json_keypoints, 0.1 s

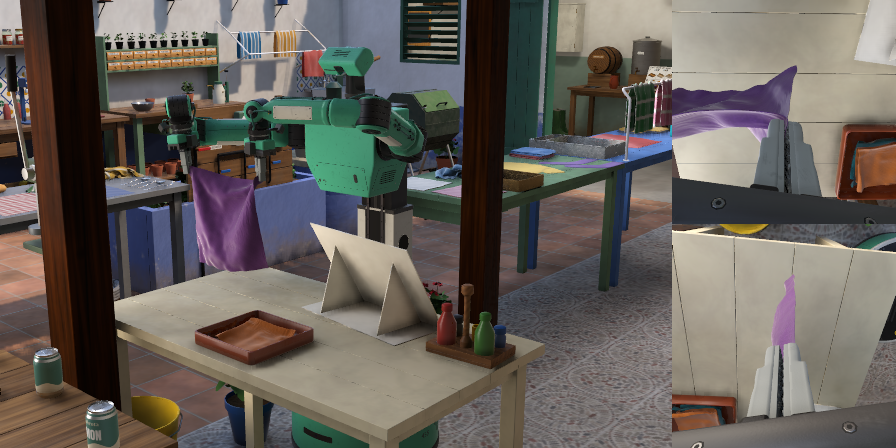R 625 -246 391, -3 10 -99, -97 -23 1, 2. L 560 30 389, -1 1 -100, 21 98 1, 2. Base. Camera 2434 1944 887, -74 -63 -24, -65 76 -1
{"right": {"points": [629.6, -257.3, 510.0, 635.9, -243.0, 390.6, 614.8, -248.0, 390.8]}, "left": {"points": [561.7, 28.2, 508.7, 562.6, 40.3, 388.8, 558.1, 19.0, 388.6]}, "base": [0.0, 0.0, 0.000]}

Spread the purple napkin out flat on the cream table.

{"right": {"points": [629.7, -257.2, 510.1, 635.2, -243.2, 390.6, 615.4, -247.8, 390.9]}, "left": {"points": [561.6, 28.3, 508.8, 562.3, 39.5, 388.9, 558.2, 19.9, 388.7]}, "base": [-0.3, -0.1, 0.000]}
